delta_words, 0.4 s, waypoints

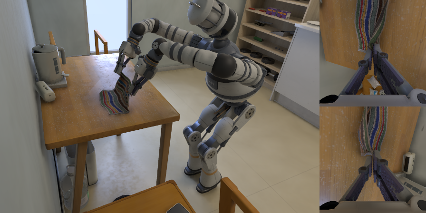R -171 500 1106, -39 81 -45, -66 -58 -48, 1. L -84 506 929, -47 88 -1, 80 43 42, 2. Camera 1358, 4 53 85, 100 -8 0

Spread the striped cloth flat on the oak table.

R left 43 up 54 near 22 tipnear 6 cw 3 tipleft 6 close 1 L left 46 up 48 near 21 tipnear 8 cw 1 tipleft 13 close 2
